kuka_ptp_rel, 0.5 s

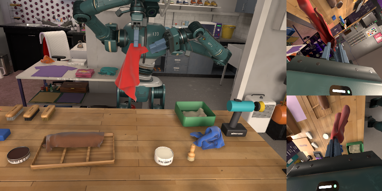R joints 122 22 -86 89 107 -100 -20, 452 -57 433, 24 -1 -97, -97 0 -24, 2. L joints 80 41 -55 102 116 -60 -76, 468 19 421, 9 -90 -42, 67 -25 70, 24. Torso joints 496. Base. Camera 1352 -60 604, -90 5 -43, 3 100 6

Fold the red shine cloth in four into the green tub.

R: PTP_REL {A1 0.00, A2 -0.03, A3 -0.01, A4 0.03, A5 0.00, A6 0.01, A7 0.05}
R: GRIP(0.2)
L: PTP_REL {A1 0.92, A2 -2.91, A3 -3.27, A4 0.72, A5 -2.98, A6 3.67, A7 2.66}
